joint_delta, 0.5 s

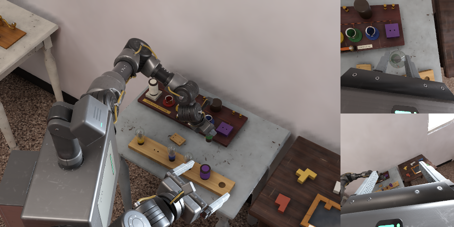R joints 137 45 -83 144 -49 -12 -14, 407 -64 720, 60 73 -32, 74 -66 -12, 110. L joints 19 74 -49 108 -46 -48 -41, 423 562 145, 39 32 -86, 64 -77 1, 40. Torso joints 914. Base. Camera 388 -764 1798, -6 65 -76, 100 8 -1

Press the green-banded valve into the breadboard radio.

L554464555347221493912495 B500500500
